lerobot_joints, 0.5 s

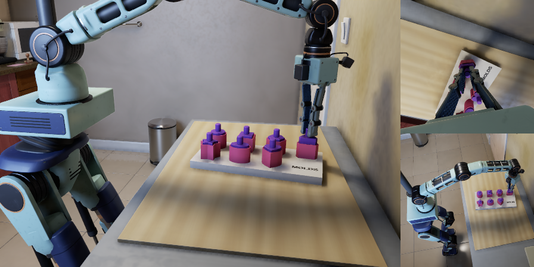R joints -2 60 5 48 -4 72 -27, 700 42 970, 0 0 -100, 54 -84 0, 14. Torso joints 399. Base. Camera 592 -857 1251, -19 93 -33, 98 20 -1
{"j1.pos": -1.6, "j2.pos": 59.8, "j3.pos": 4.9, "j4.pos": 48.4, "j5.pos": -4.4, "j6.pos": 71.9, "j7.pos": -27.3, "grip.pos": 10, "t1.pos": 399.4, "forward.pos": 0.0, "left.pos": 0.0, "turn_left.pos": 0.0}

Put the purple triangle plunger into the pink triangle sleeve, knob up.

{"j1.pos": -1.6, "j2.pos": 60.5, "j3.pos": 4.8, "j4.pos": 48.9, "j5.pos": -4.4, "j6.pos": 70.7, "j7.pos": -27.2, "grip.pos": 0, "t1.pos": 399.4, "forward.pos": -0.1, "left.pos": 0.0, "turn_left.pos": 0.0}
